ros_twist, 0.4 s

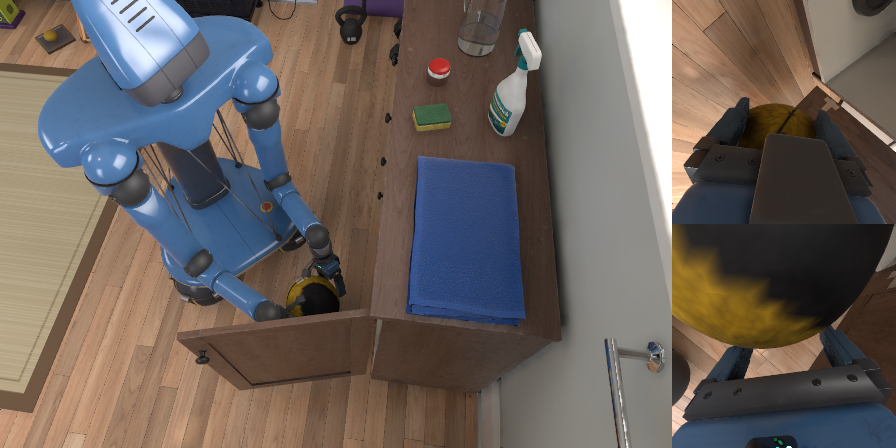R 523 -27 266, 2 30 -95, 98 17 7, 94. L 499 154 274, 46 -10 -88, 89 9 46, 94. Camera 1007 -163 1836, -39 27 -88, 60 80 -3

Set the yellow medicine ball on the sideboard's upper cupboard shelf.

right_twist: {linear: {x: 0.106, y: 0.064, z: 0.209}, angular: {x: 0.08, y: -0.46, z: 0.17}}
right_gripper: {position: 0.094}
left_twist: {linear: {x: 0.071, y: 0.058, z: 0.206}, angular: {x: 0.07, y: -0.46, z: 0.19}}
left_gripper: {position: 0.094}
